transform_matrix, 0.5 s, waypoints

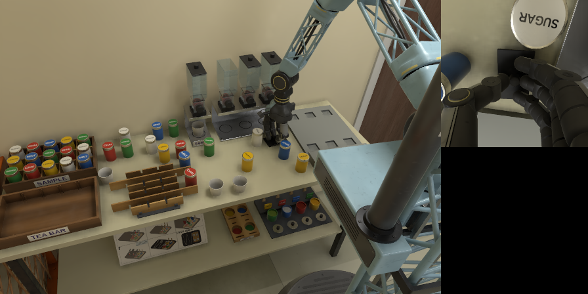R 654 141 35, 0 0 -100, 98 18 0, 14, tips 0 -20 176, 30 8 177, 0 18 178, -30 8 177. Base. Camera -402 600 962, 73 -15 -66, -19 -98 1
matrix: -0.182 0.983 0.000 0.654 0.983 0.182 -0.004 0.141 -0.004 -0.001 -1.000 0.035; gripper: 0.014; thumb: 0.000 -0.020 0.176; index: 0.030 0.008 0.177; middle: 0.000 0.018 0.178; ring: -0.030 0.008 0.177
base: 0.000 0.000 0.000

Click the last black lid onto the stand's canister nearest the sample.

matrix: -0.182 0.983 0.001 0.655 0.983 0.182 -0.004 0.140 -0.004 0.000 -1.000 0.058; gripper: 0.000; thumb: 0.000 -0.011 0.173; index: 0.030 0.007 0.176; middle: 0.000 0.011 0.176; ring: -0.030 0.006 0.176
